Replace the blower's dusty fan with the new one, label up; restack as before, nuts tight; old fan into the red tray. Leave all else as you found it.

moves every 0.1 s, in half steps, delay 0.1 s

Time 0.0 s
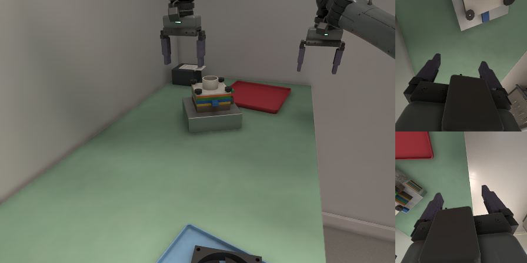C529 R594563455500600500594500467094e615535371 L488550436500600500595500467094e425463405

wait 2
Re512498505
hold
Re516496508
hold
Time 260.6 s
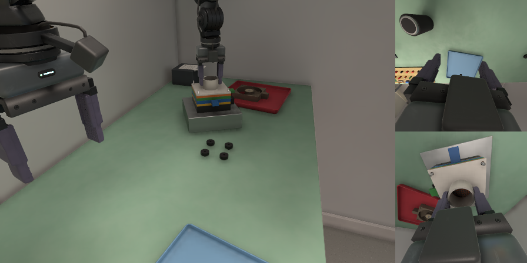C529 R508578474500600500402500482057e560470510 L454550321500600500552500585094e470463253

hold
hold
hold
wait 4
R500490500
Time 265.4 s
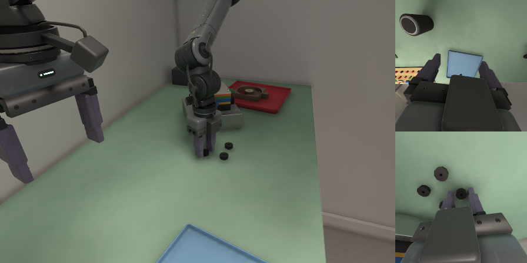C529 R502613412500600500426500433035e522501470 L454550321500600500552500585094e471463253

R500502500
hold
hold
R500500500500500500464
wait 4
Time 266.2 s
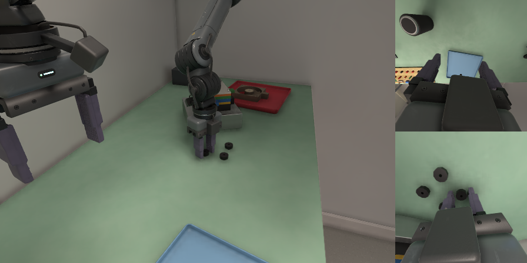C529 R503613412500600500426500433030e522501470 L454550321500600500552500585094e471463253

hold
hold
hold
R500494500
R500484502500496500500
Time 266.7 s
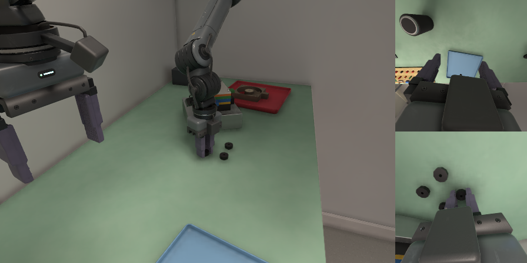C529 R503613412500600500426500433024e522501471 L454550321500600500552500585094e471463253

R498464511500478500500
R497446521500456500500
R495432540500440500500
R495424557500428500500e490410544
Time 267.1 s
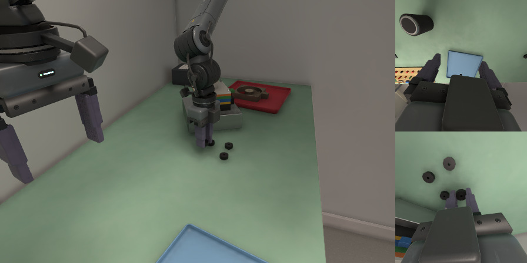C529 R502599418499600500455500411024e520490476 L454550321500600500552500585094e471463253

R493424565501424498500
R492426568500422498500
R492428570500422500500
R491432574500424500500e535426549
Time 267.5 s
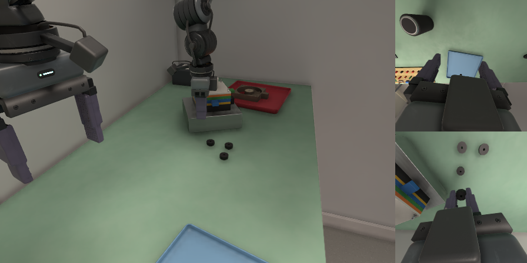C529 R500583434499600500514500401024e521470487 L454550321500600500552500585094e471463253

R490436579500422500500e547438548
R491444582500422500500e557454550
R489454589500422500500e561464549
R490464593501422498500e562482545
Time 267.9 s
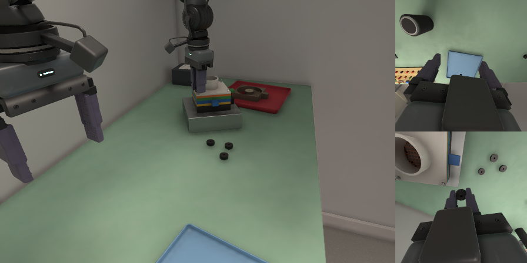C529 R498572450500600500561500421024e533458498 L454551321500600500552500585094e471463253

R489474597502422500500e558484535
R489486597500422500500e555492530
R489494597500424500500e542494521
R489500591500428500500e530490513
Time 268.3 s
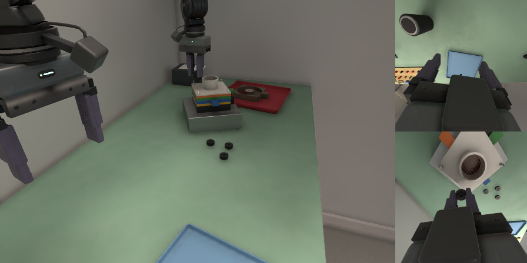C529 R494568475500600500597500475024e545456505 L454550321500600500552500585094e471463253

R491504572500442500500e516490506 Le498498500
R494510551502458500500e505492503
R494512528502476501500
R498514511500490500500
